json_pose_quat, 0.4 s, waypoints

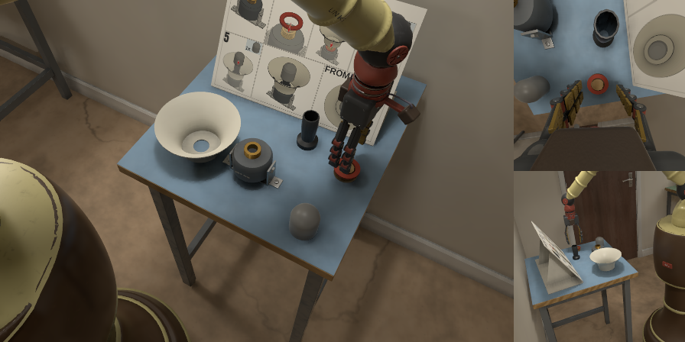R 401 -593 77, 1 -1 -100, 89 -47 1, 72. Camera -170 -491 795, 56 9 -83, 17 -99 1
{"arm": {"position": [0.401, -0.593, 0.077], "rotation": [0.004, 0.856, 0.517, 0.001], "gripper": 0.072}}

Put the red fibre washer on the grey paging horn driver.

{"arm": {"position": [0.395, -0.594, 0.056]}}
